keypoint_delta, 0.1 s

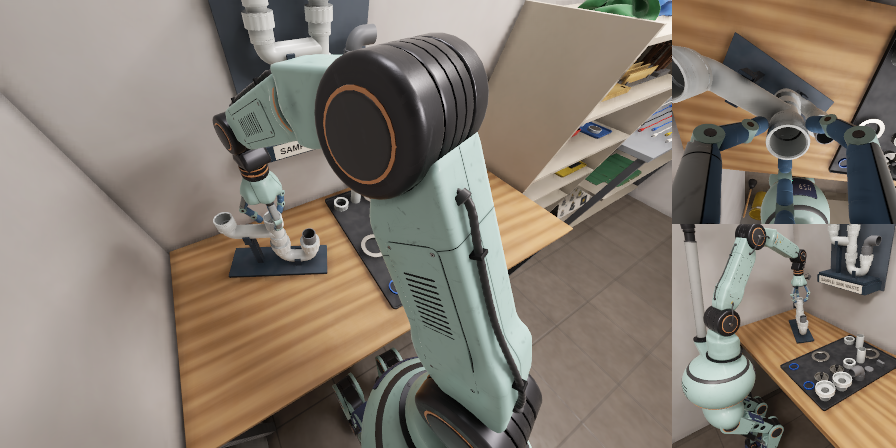R -176 479 411, 0 100 0, 99 0 10, 49, tips 0 -28 144, 28 20 146, -29 19 146. Base. Camera 708, 0 78 63, 100 0 0

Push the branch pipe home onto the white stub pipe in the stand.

R500500500489499499510499501t500493502i505500501m496501500 B500500500
